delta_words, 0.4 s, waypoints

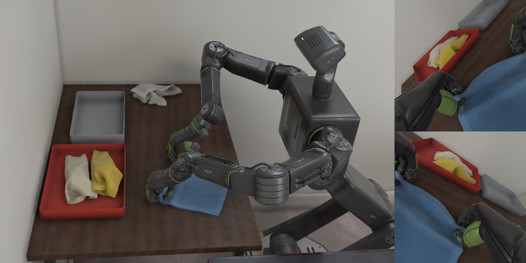R -2 1119 1459, 0 100 -10, -99 1 10, 7, tips 16 39 122, 21 60 124, 4 62 124, -13 60 122, -28 62 109. L -53 1119 1264, 5 99 10, 95 -2 -31, 8, tips 16 -38 122, 21 -60 124, 4 -63 124, -12 -59 122, -28 -61 109. Base. Camera 1935, 3 56 83, 100 -6 0

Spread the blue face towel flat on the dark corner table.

R right 1 down 1 close 7t501512496i499493498m500496499r500498500l500498500 L right 1 down 1 tipaway 0 close 8t501489497i500507498m500504499r500502500l500502500 B500500500
